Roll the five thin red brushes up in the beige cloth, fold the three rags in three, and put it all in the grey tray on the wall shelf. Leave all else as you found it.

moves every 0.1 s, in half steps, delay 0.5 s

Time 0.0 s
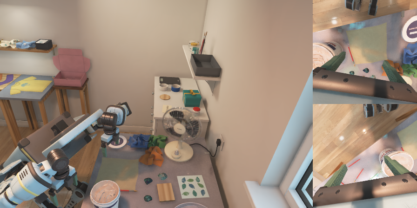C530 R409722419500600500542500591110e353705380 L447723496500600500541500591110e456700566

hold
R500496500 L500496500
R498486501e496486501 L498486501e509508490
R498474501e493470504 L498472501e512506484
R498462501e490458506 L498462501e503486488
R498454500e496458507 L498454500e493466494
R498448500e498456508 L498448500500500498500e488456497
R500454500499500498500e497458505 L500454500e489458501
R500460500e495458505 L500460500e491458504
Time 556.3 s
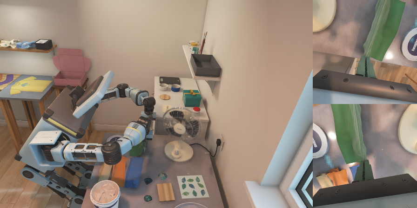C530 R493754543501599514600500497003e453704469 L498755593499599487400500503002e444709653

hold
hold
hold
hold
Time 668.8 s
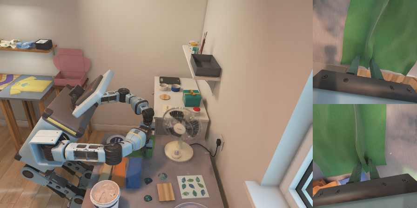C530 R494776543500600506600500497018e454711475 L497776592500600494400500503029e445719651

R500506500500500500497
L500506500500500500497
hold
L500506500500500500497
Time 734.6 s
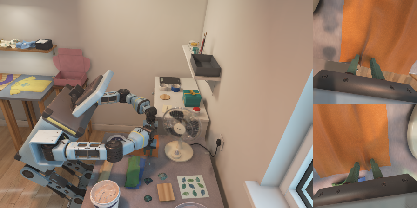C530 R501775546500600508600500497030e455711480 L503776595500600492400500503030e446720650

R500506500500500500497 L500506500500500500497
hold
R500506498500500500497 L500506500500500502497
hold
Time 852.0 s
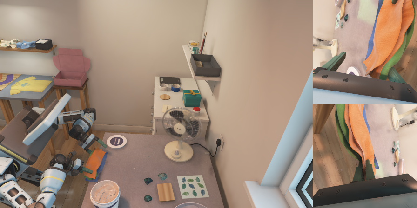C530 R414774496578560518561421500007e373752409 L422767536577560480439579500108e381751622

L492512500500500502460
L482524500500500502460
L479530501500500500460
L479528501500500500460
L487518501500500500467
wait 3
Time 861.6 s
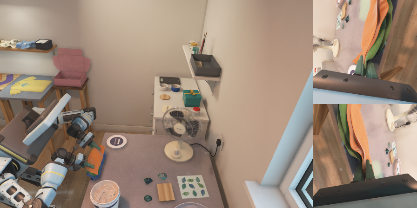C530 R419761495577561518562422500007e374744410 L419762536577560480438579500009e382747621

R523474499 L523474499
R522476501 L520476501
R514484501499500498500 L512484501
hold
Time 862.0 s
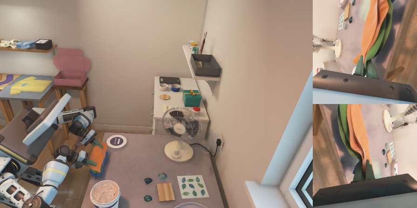C530 R423756495577561518562422500007e375741411 L424756536577560480438579500009e382744620

hold
hold
hold
hold
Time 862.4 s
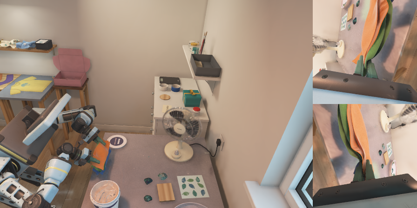C530 R428750496577561518562422500007e375739412 L429751536577560480438579500009e383742620

hold
hold
hold
hold
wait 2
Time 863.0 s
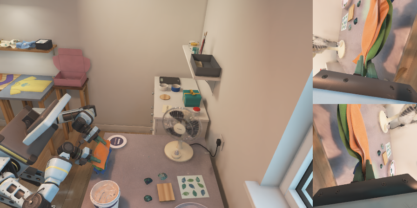C530 R428750496578560518561421500007e375739412 L429751536577560480439579500009e383742620

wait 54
R500498500
R500494500 L500494500
R498486500e498492501 L500486500e496490499
R498478500e495486503 L500476500e494484499
R498470500e493480504 L498470500e492478498
R500468500e493476504 L498468500e490472498
R500458500e491466504 L500460500e488464499
R500454500e489460503 L500454500e488458499
R500448500e489456503 L500448500e488454499
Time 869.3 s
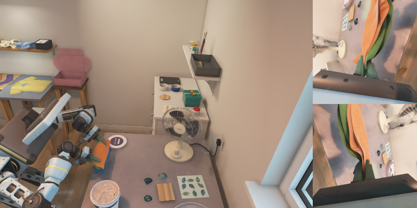C530 R428747496578560518561421500007e375737413 L429747536577560480439579500009e382740619

R500444500e491454504 L500442500e490452498
R500448500e493458504 L498448500e490456498
R500456500e491462504 L498456500e490460500
R500456500e491460502 L500456500e490458500
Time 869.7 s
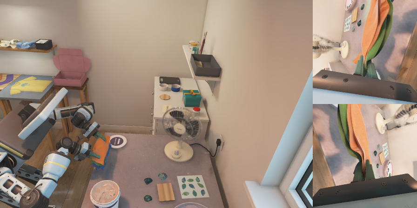C530 R428738496578560518561421500007e373730414 L429739536577560480439579500009e380732619

R500454500500500498500e491458502 L500456498e490456500
R500456500e491458502 L500458498e492458500
R500458500e493458502 L502458500500500498500e492460500
R500460500e493462502 L501458502e492462500
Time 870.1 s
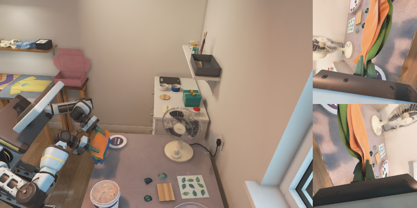C530 R428727496578560518561421500007e371721415 L428728536577560480439579500009e378723618

R500458500e495460503 L500458500e492460500
R502454499e495458503 L500454500e494456499
R500464498e495464503 L500464500e494464501
R500462500e495464503 L500462500e494464501
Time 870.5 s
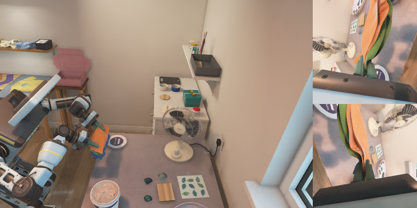C530 R428717496578560518561421500007e369712415 L429718536578560480439579500009e376713618

R500454500e495458503 L500454500e494458499
R500454500e495458503 L500454500e494458499
R500456500e495458503 L500456500e494458499
R500458500e495458503 L500456500e494458501
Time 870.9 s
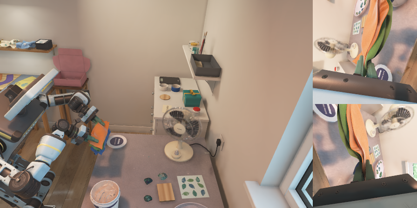C530 R428709496578560518561421500007e368704416 L429709536578560480439579500009e375705617

R500460500e495460503 L500460500e494460501
R500460500e495460503 L500462500e494460501
R500458500e495460503 L500458500e494460501
R500460500e493460502 L498458500e494460501
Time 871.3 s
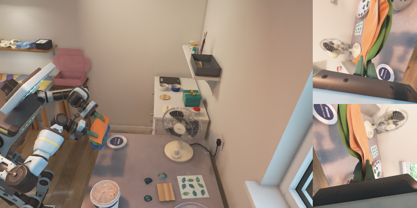C530 R428699496578560518561421500007e367695416 L429700536578559480439579500009e374696617

R500456500e493458502 L498456500e492456500
R498456500e491456502 L500458500e489456501
R498456500e489454501 L500456500e489454501
R500454500500500498500e489450501 L500454500e487452501
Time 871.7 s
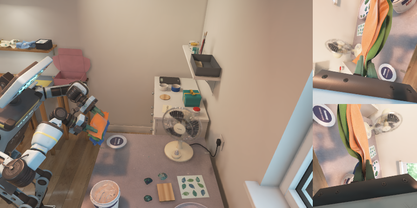C530 R428690496578560518561421500007e366686417 L429691536578559480439579500009e372687617

R500452500e489450503 L498452500500500498500e487450501
R498456500e487452503 L498456500e485454501
R498454500e484450504 L498452500e484450500
R500454500e483448504 L500454500e482448500
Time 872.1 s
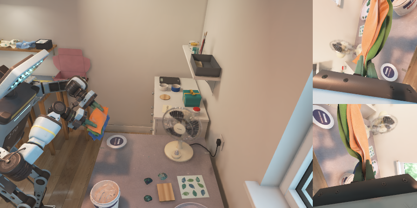C530 R428680496578560518561421500007e364677417 L429681536578559480439579500009e370677616

R500458500e482450506 L500458500e480450499
R498460500e480452505 L500460500e478452499
R500462500e478454507 L500462500e476452498
R500468500e475456508 L500468500e472456497
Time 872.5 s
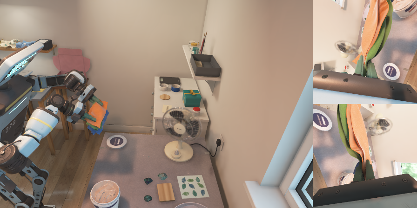C530 R428670496578559518560420500007e361666417 L428671536578559480440580500009e367666616

R500476498e471460509 L500476500e470460497
R502486499e475470508 L500486500500500502500e474470496
R502496500500500502500e485484509 L502496500e483486496
R502506500 L504506501499500504500
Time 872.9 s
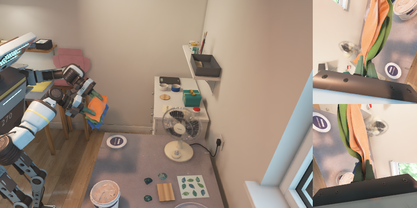C530 R428661496578559518560420500007e357655418 L428662536578559480440580500009e363656616

R502502499 L504502501
R500498498500500500500 L500498500
hold
hold
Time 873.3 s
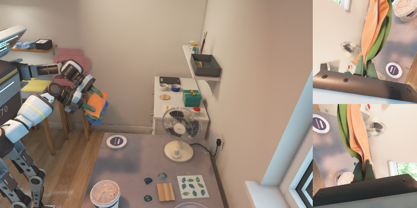C530 R428659496578560518561421500007e352649420 L428659536578560480439579500009e358649614

hold
hold
hold
R500496500
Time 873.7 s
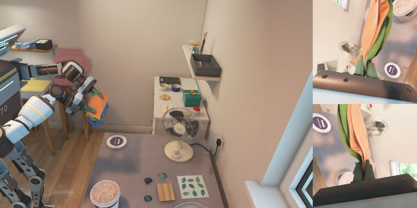C530 R428659496577561518562421500007e352650420 L429660536577560480438579500009e358650614

hold
hold
hold
hold
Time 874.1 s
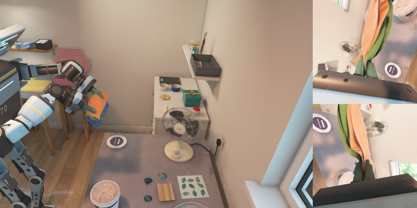C530 R428659496577561518562421500007e352650420 L429660536577560480438579500009e358650614

hold
hold
hold
hold
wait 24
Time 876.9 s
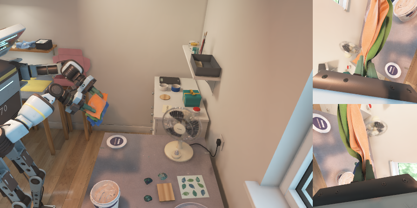C530 R428659496577561518562421500007e352649420 L429660536577560480439579500009e358650614

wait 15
R490476498 L490476498
R483450496500502500500 L483450496502502500500
R477436494 L477436492
R477440494500502502500 L479442493500502502500
R479442493 L481444493
R481440495500502502500 L481440495500500502500
R479440495 L479440495501500502500
R479440495 L479440493501502502500
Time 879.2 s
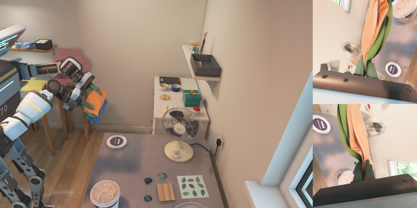C530 R425650495578561518562421499007e351645420 L426651535577560479439579501009e358645613

R479440493500502500500 L479440493
R479442493500502502500 L481442493
R479440495 L481442495
R479440495 L479440495500502502500
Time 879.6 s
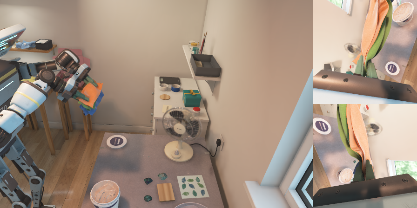C530 R420638494577562517563422499007e351638421 L422639534576561479437578501009e358638611

R479440495500502500500 L479440493
R479444495 L481446493
R486466497 L488466497
L496488499
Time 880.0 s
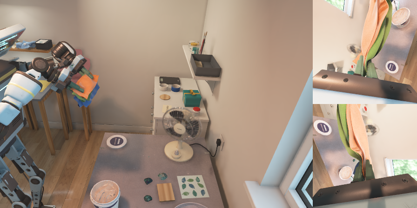C530 R416625492576563516564423499007e350630422 L417626532575562478437577502009e357630608

L502500500
hold
R500498500
hold
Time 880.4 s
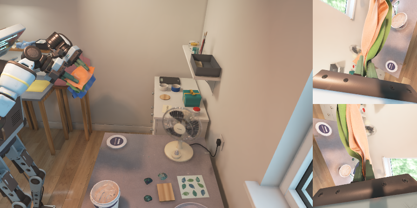C530 R411614491577563515563423498007e348624423 L413615531575562478436577502009e356623605

hold
L500500500
hold
hold
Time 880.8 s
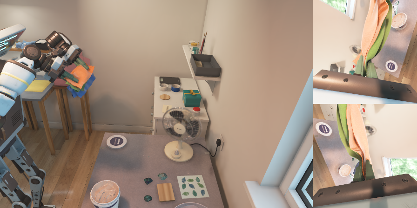C530 R412614491576563515564423498007e348624423 L414615531575563478436577502009e356623605

hold
hold
hold
hold
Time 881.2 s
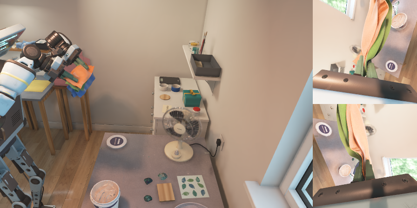C530 R412614491576563515564423498007e348624423 L413615531575562478436577502009e356623605

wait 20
B502503500
B504507500
B507513500
R503500505500500502500 B510518501
R503500505 L502500507 B512522501
B514526501
B516530500
B518533500
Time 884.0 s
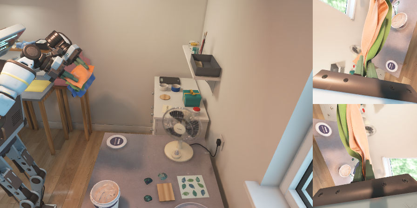C530 R412614492577563515564423498007e350624426 L414615532575562478436577502009e358623608

B519535501
B520536501
B520537501
B520537501
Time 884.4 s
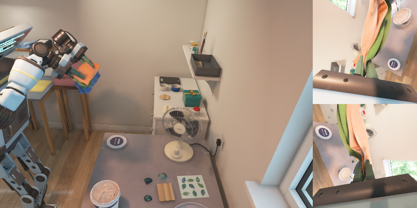C530 R418614503576563516564423498007e356624437 L420615543575563478436577502009e363623619

B520537501
B520536501
B519534501
B517531501
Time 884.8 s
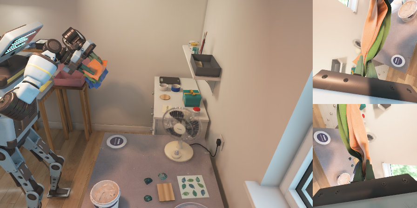C530 R427614519576563516564423499007e365624452 L429615559575563478436577502009e372623634

B515527500
B513524500
B511520500
B508515501
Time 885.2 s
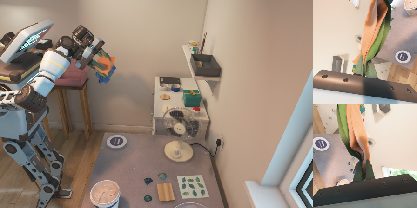C530 R436614535576563516564423499007e375624468 L438615575575562478436577501009e381623650

B505510500
B503505500
hold
hold
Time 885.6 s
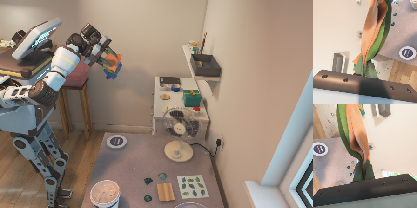C530 R443614546576563516564423499007e381624479 L444615586575563478436577501009e386623661

B500501500
B501502500
B501503500
B502503500
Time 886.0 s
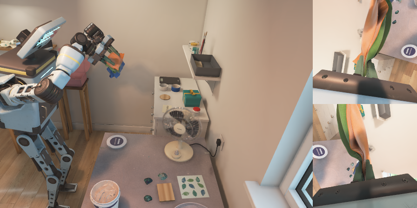C530 R445614550576563516564423499007e382624481 L446615591575562478436577501009e388623663

B502504500
B502504500
L500500500 B502505500
B503505500
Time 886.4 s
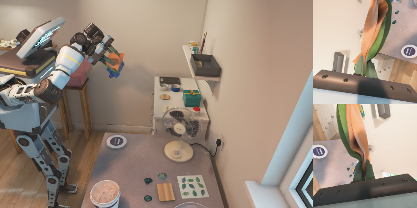C530 R445614550576563516564423499007e382624482 L446615590575562478436577501009e388623664

B503505500
B503506501
B504506501
B504507500
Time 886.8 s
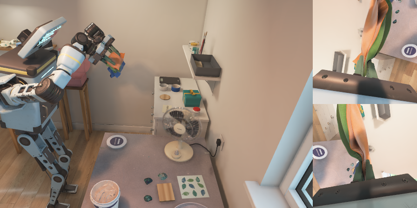C530 R446614552576563516564423499007e383624484 L447615592575563478436577501009e389623666

B504507500
B504508500
B504508500
B504508500
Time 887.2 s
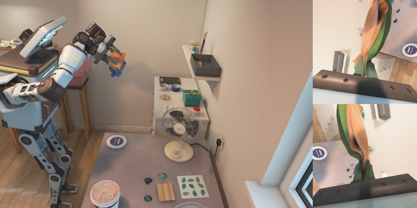C530 R447614554576563516564423499007e385624486 L449615594575563478436577501009e390623668

B505508500
B505509500
B505509500
B505509500
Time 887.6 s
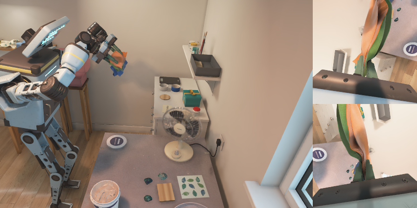C530 R449614558576563516564423499007e387624489 L450615598575563478436577501009e392623672

B505509501
B505510501
B505510500
B505510500
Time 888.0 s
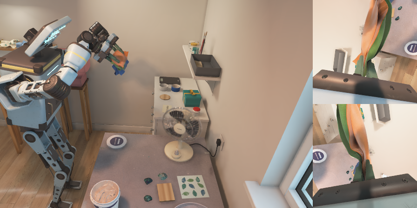C530 R451614561576563516564423499007e389624493 L453615601575563478436577501009e394623675

B506509500
B506509500
B505510500
B505510500
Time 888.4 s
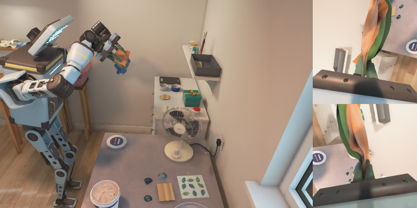C530 R453614565576563516564423499007e391624497 L455615606575562479436577501009e396623679

B505510500
B505510501
B505509501
B505509500
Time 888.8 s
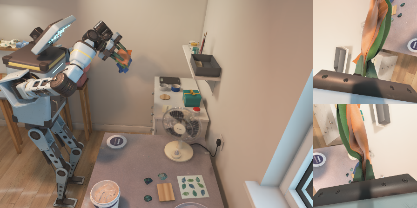C530 R456614569576563516564423499007e394624501 L457615610575563479436577501009e399623683

B505509500
B505509500
B505508500
B505508500
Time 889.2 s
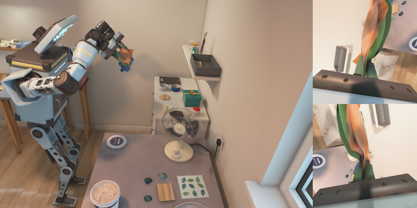C530 R458614574576563516564423499007e396624506 L459615614575562479436577501009e401623688

B504508500
B504508500
B504507500
B504506500
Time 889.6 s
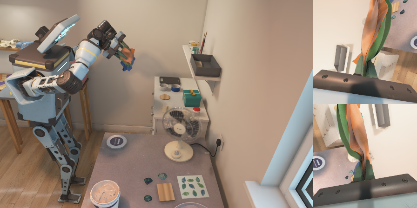C530 R460614578576563516564423499007e398624509 L461615618575562479436577501009e403623691

B503506500
B503506501
B503505501
B503505500
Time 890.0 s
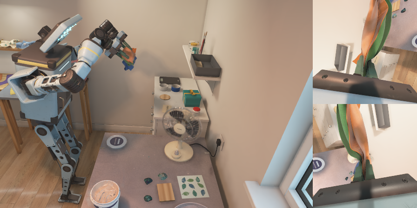C530 R462614581576563516564423499007e400624513 L463615621575563479436577501009e405623695

B502505500
B502504500
B502503500
B501502500
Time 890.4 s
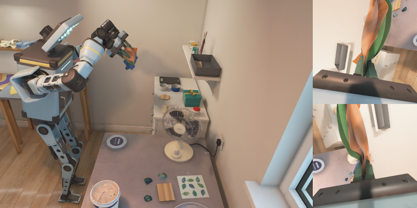C530 R464614584576563516564423499007e402624515 L465615624575563479436577501009e406623697

B501502500
hold
B501501500
hold
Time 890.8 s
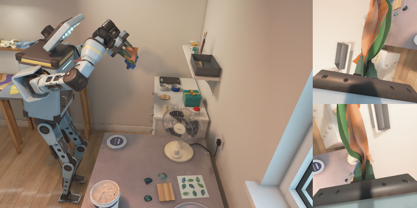C530 R465614586576563516564423499007e403624517 L466615626575563479436577501009e407623699

B501503500
B503507500
B506512500
B510517500
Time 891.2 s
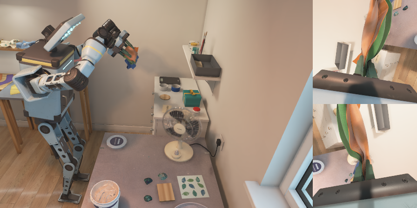C530 R465614586576563516564423499007e403624518 L466615627575562479436577501009e408623700

B512522501
B515526501
B516530501
B518533501
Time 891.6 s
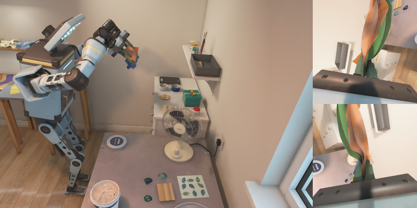C530 R466614588576563517564423499007e404624520 L467615628575562479436577501009e409623702

B519535501
B520536500
B520537500
B520537501
